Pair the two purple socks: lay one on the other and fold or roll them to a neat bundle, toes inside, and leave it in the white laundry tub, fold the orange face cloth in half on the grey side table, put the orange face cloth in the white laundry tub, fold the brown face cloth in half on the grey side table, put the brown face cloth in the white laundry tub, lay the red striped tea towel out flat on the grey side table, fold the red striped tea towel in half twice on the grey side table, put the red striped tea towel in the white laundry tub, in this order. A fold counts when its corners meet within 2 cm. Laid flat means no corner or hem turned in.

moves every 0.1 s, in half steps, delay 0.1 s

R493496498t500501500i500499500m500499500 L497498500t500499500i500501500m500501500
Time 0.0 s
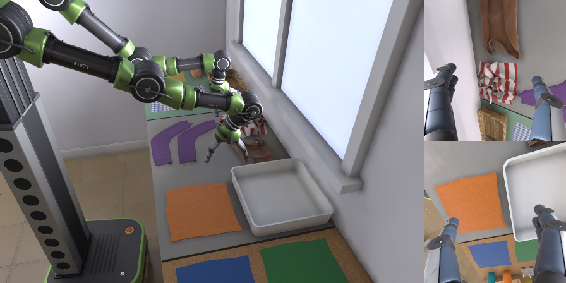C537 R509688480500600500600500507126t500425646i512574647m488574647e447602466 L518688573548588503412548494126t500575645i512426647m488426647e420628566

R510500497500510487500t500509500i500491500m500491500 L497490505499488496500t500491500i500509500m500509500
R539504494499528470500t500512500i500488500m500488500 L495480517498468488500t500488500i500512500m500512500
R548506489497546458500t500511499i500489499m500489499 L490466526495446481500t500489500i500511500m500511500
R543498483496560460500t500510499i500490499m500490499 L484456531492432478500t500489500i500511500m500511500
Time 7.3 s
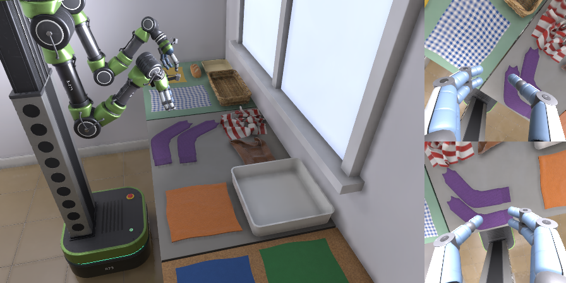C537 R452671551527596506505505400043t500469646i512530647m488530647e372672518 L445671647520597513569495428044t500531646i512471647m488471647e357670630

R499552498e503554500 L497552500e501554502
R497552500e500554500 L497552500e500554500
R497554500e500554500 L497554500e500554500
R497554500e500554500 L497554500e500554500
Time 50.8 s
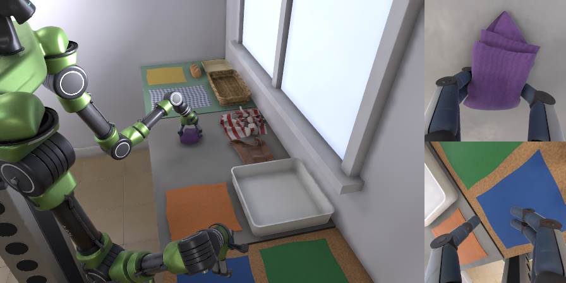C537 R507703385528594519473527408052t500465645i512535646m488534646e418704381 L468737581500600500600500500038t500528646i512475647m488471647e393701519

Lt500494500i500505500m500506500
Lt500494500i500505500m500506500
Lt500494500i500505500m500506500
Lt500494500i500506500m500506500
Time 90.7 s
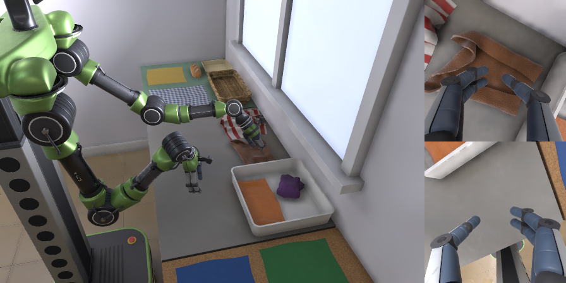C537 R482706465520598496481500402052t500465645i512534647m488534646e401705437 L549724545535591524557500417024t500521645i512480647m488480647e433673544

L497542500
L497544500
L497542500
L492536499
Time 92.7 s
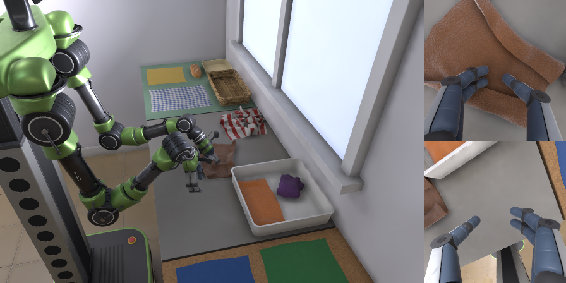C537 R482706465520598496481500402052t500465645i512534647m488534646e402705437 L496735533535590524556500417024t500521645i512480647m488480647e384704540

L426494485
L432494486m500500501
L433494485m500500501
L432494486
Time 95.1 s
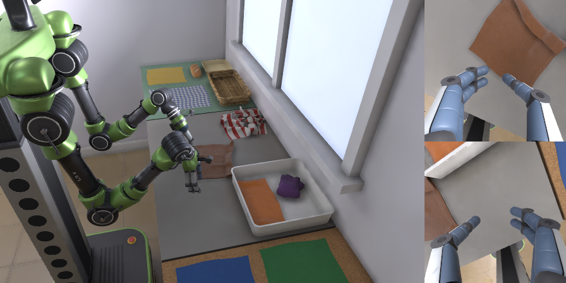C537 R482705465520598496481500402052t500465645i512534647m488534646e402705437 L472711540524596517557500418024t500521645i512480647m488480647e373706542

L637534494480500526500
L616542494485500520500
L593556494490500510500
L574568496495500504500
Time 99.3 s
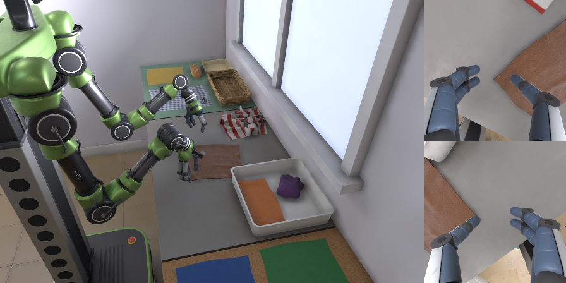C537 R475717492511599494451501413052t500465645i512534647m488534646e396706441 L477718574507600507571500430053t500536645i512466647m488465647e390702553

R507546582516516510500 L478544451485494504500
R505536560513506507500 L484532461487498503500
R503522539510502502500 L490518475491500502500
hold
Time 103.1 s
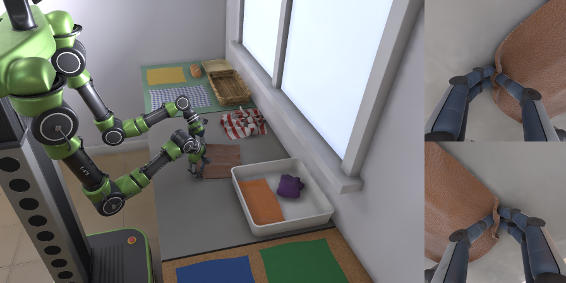C537 R481737515504600504434506425004t500491646i512514647m488510647e402704447 L479737559504600497575494434002t500509646i512490647m488489647e383704548

R461468487500488500500i500494500m500492499 L457468488t500500499i500508499m500507499
R454470481500488500500i500493499m500491498 L447470479500498500500i500509498m500508499
R446480472500490500500i500493499 L435482470500496500500m500508499
R441490465i500493499m500495498 L431490463500494500500t500493497i500506497m500505497
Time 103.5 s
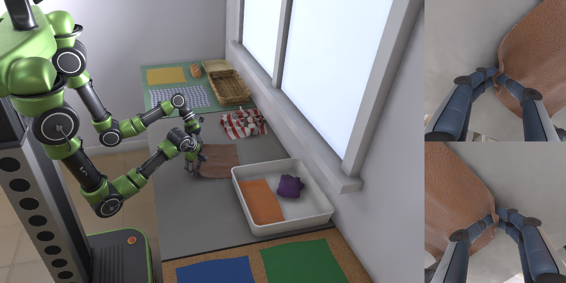C537 R476733513504600504438506422003t500489647i512510648m488507649e399705445 L473733557504600497575495434001t500512647i512494648m488493648e379705547

R440494461498494501500i500493499 L426496460500494500500t500488496i500509496m500507496
R440496461501494502500i500492499 L426496460500494500500t500484493i500512494m500510494
R440498461501492502500t500507497i500495497m500493497 L425496458500494500500m500510495
R440498461500494500500t500512495i500492496m500489496 L426498460501492502500t500486494
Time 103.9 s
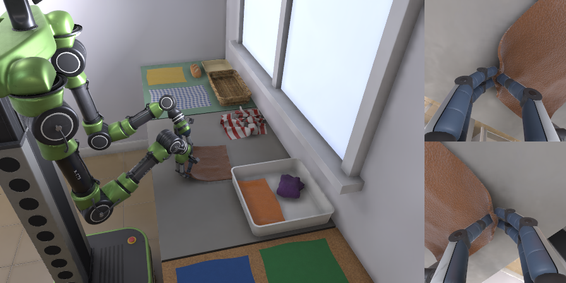C537 R466731507504600504441506419002t500488647i512507649m488507649e391707439 L461732551505600497577494437000t500511646i512495648m488494647e367707543

R440498461498494501500t500516493i500489494m500486494 L425498458
R440498461498494501500 L426498460498494501500
R441498463500494500500 L429498460498494501500
R447498466500494500500 L434498463500494500500
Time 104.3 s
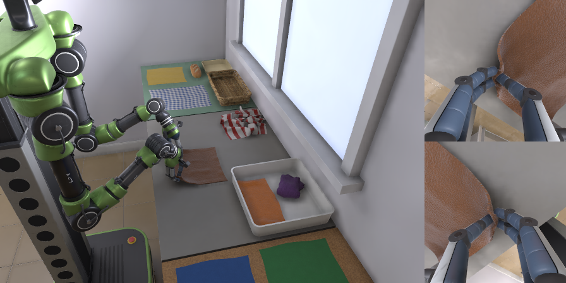C537 R456731501503600504444505417001t500488647i512507648m488506648e383707432 L449731544504600497580495440000t500511646i512495648m488494647e353707540

R457498473500494500500 L445498470500494500500
R470500478 L460498479
R483500488
L491500495
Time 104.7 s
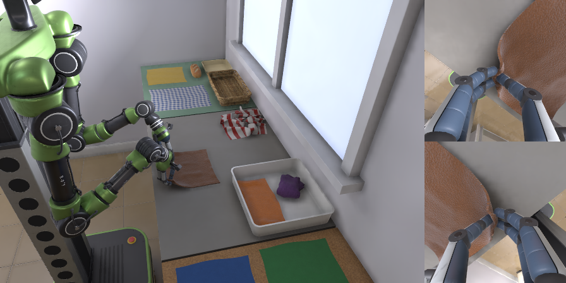C537 R449731496503600505447506416001t500489647i512507648m488506648e376706426 L439731539505600497582495442000t500511646i512495648m488494647e342705539

hold
hold
hold
R525478505497496505500 L523476507501496507500
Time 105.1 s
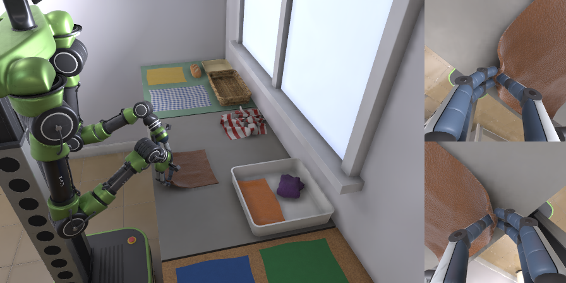C537 R448731495503600505447505415001t500489647i512507648m488506648e375706426 L438731538504600497582495443000t500511646i512495648m488494647e341705539

R554456513492492512500 L550454514501490514500
R580440520488492523500 L576440521500488526500
R593444522485492533500 L586446523498490535500
R599456523485496545500 L590458525492494548500
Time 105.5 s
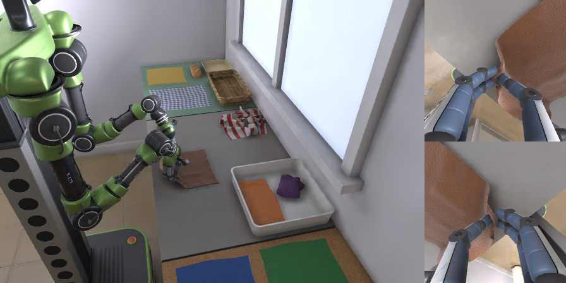C537 R456725497495600500450497414000t500489647i512507648m488506648e385707434 L446724541495600497584502447000t500511646i512495648m488494647e354707541

R600470522484496554500 L590470525489498556500
R599488520482498561500 L588488526485500561500
R593504520484500562500 L585504526484500562500
R586520518484500559500 L579520524484500559500
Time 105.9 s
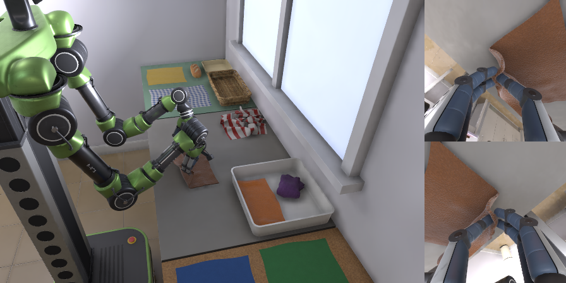C537 R471721501469595492455478414000t500489646i512507648m488506649e413701450 L459720544469595492582522447000t500510646i512495648m488494647e386703546

R578530517487500554500 L572528519487500554500
R563532514488500543500 L559532516490500544500
R550530511491500533500 L547530513491500533500
R535524508494500521500 L532524510494500521500
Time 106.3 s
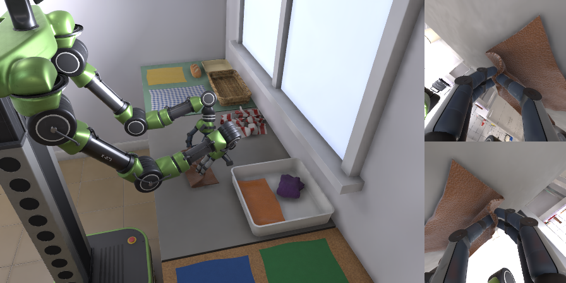C537 R485725504438576483467455417000t500490646i512507648m488506649e435688459 L472725548437576484569545444000t500510646i512495648m488494647e410693551

R522516505497500513500 L519516505497500513500
R511508501 L510508502
hold
R500500497500500500500
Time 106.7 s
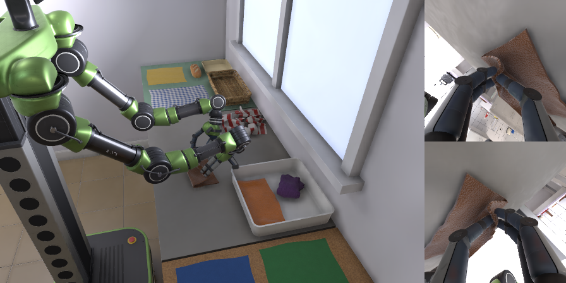C537 R489728505432571482471451418000t500490646i512507648m488506649e444681463 L476728549431570482565550443000t500510646i512495648m488494647e418687553

hold
hold
R497500500
L503498500
L508498501
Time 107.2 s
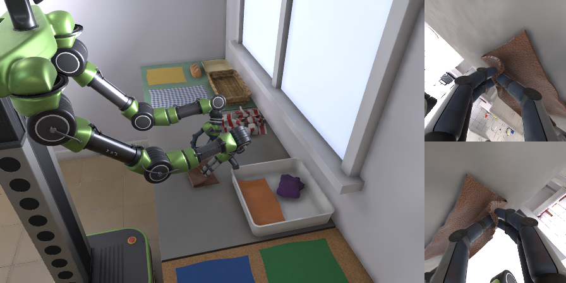C537 R489728505432571482471451418000t500490646i512507648m488506649e444680463 L476728549432571482566549443000t500510646i512495648m488494647e418687553

L513498503
hold
hold
hold
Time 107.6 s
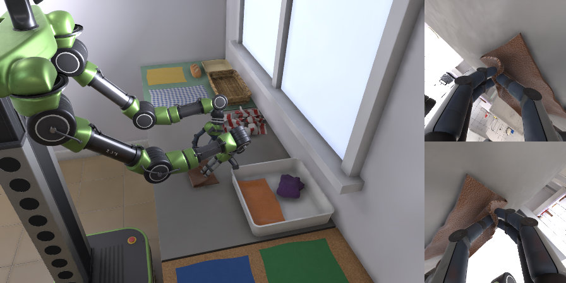C537 R489728505432571482471451418000t500490646i512507648m488506649e444680463 L478728550431571482566550443000t500510646i512495648m488494647e419685553

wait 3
R499496498t500511495i500492496m500489495 L500496500t500490495i500509495m500508496
R502494499t500500498i500503498m500501497 Lt500501498i500497498m500496499
R503494500t500488499i500514499m500515498 L503494500t500513500i500484499m500484500
R503494500t500483500i500517499m500519498 L503494500t500517500i500480499m500482499
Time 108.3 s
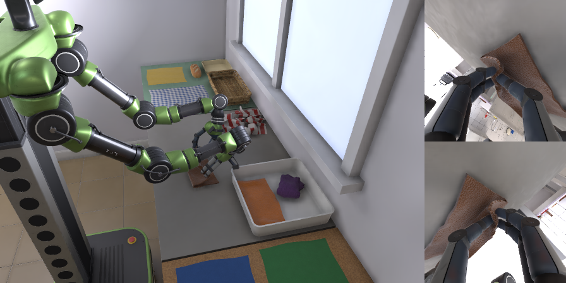C537 R489728505432571482471451418003t500489645i512510647m488508648e444680463 L478727550432571482566549443002t500511645i512493647m488492647e420685553

R504492499t500484500i500515500m500517499 L504490502499500498500t500515501i500482500m500484500
R506486498500500497500t500492500m500509500 L504486505499498496500t500507500i500491500
R513472494502500493500t500498500 L507474512501494489500m500496500
R520460489504500489500i500501500 L509460518505490481500t500503500i500496500m500496500
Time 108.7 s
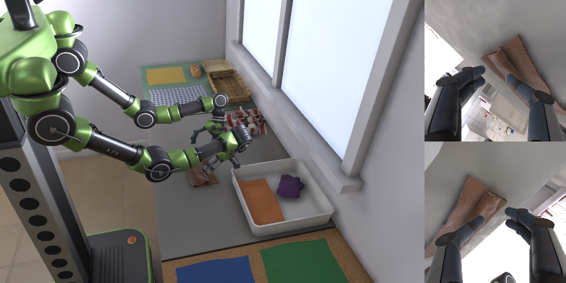C537 R491726505432571482471451418036t500472645i512526647m488526646e445679463 L479726551433572482567548443036t500527646i512474647m488474647e420685554

R519450482506498482500 L507448528506490469500t500507500i500493500m500493500
R510448477511494476500 L498444535506494459500
R489456470516488466500 L480450542505502449500
R469468466521484460500 L463458546506510441500
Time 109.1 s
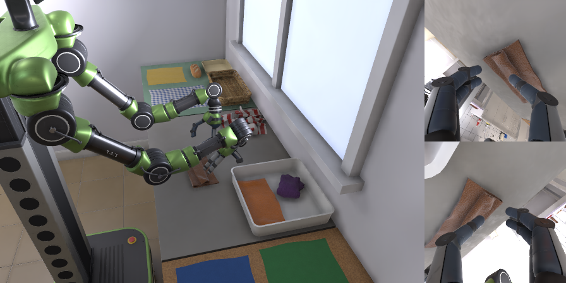C537 R494719502441579484467458415036t500473645i512526647m488526647e444681461 L481718555448583481577537448048t500533645i512468647m488468647e416688555

R453478461523480455500 L448466547505516437500
R447482460525480454500 L444472545506520438500
R455486467520482461500 L451478538505518449500
R467490475514486470500 L464484529504514463500
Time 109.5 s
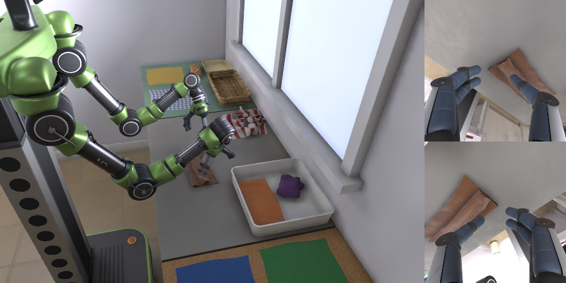C537 R487715496465593491469479407036t500473645i512526647m488526647e431692454 L474713563479597487581510442050t500534645i512467647m488467647e401697555

R481494487 L480492516501508479500
R492498493
R497500497502498499500
hold
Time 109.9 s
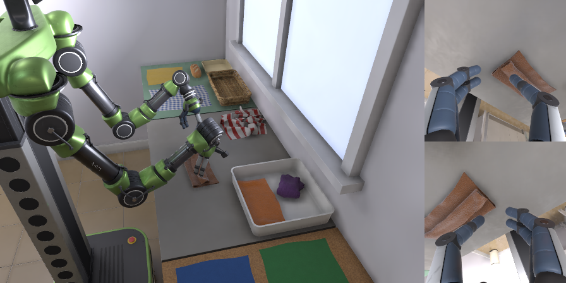C537 R485714494474596494471486405036t500473645i512526647m488526647e423697450 L471712566492599489578500438050t500534645i512467647m488467647e393700555

hold
hold
hold
R472502541504492486500t500504500i500496500m500496500
